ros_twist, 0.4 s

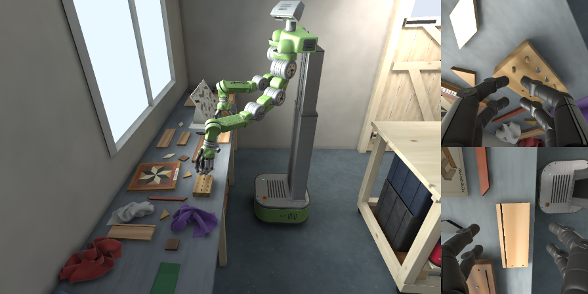R 457 63 924, -1 3 -100, -100 2 1, 104, tips 19 -60 147, 18 60 147, -18 60 147, -18 -60 147. L 531 644 896, 26 25 -93, -70 71 0, 16, tips 18 16 147, 18 -16 146, -18 -15 146, -18 16 146. Base. Camera 284 1769 1729, 11 -85 -51, -99 -10 -5

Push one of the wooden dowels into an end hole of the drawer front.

right_twist: {linear: {x: 0.000, y: 0.000, z: 0.000}, angular: {x: 0.00, y: 0.00, z: 0.00}}
right_gripper: {position: 0.104}
right_thumb: {thumb_x: 0.000, thumb_y: 0.000, thumb_z: 0.000}
right_index: {index_x: 0.000, index_y: 0.000, index_z: 0.000}
right_middle: {middle_x: 0.000, middle_y: 0.000, middle_z: 0.000}
right_ring: {ring_x: 0.000, ring_y: 0.000, ring_z: 0.000}
left_twist: {linear: {x: -0.001, y: -0.003, z: -0.002}, angular: {x: 0.00, y: 0.00, z: 0.00}}
left_gripper: {position: 0.016}
left_thumb: {thumb_x: 0.000, thumb_y: 0.000, thumb_z: 0.000}
left_index: {index_x: 0.000, index_y: 0.000, index_z: 0.000}
left_middle: {middle_x: 0.000, middle_y: 0.000, middle_z: 0.000}
left_ring: {ring_x: 0.000, ring_y: 0.000, ring_z: 0.000}
cmd_vel: {linear: {x: 0.000, y: 0.000}, angular: {z: 0.000}}
